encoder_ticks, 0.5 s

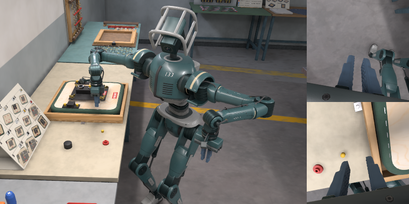R joints 85 72 -81 128 -88 95 102, 347 -280 163, 0 -1 -100, -71 -70 0, 30. L joints 72 102 -67 121 97 -94 26, 295 453 186, -1 -1 -100, 11 -99 1, 14. Torso joints 397. Base. Camera 1181 964 1030, -63 -60 -50, -71 71 4
3019,2864,1131,3508,1043,3130,3207,30,2872,3208,1291,3419,3152,981,2342,14,397,0,0,2048

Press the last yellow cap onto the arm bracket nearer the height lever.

2876,2708,1043,3443,856,3003,3300,30,2872,3209,1291,3419,3153,981,2341,14,397,0,0,2048
